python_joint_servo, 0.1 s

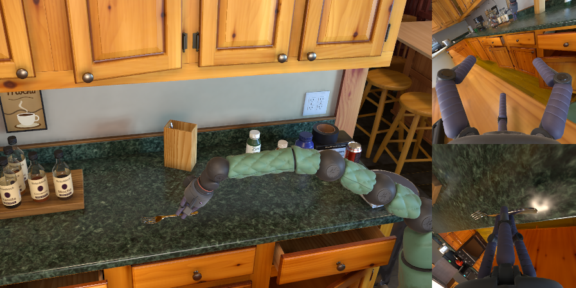R joints 56 43 -7 46 -24 54 85, 399 -892 88, 10 -48 -87, -68 61 -42, 12. L joints 15 18 22 101 66 78 44, 486 69 135, 6 -100 -7, -99 -7 11, 102. Torso joints 150. Camera 1432 -213 1133, -75 -41 -53, -50 86 4
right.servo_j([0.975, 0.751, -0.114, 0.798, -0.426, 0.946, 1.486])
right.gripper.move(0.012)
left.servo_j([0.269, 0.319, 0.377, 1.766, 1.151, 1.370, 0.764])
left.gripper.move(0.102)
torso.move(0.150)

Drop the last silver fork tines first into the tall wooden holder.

right.servo_j([0.956, 0.793, -0.159, 0.692, -0.557, 1.104, 1.338])
right.gripper.move(0.000)
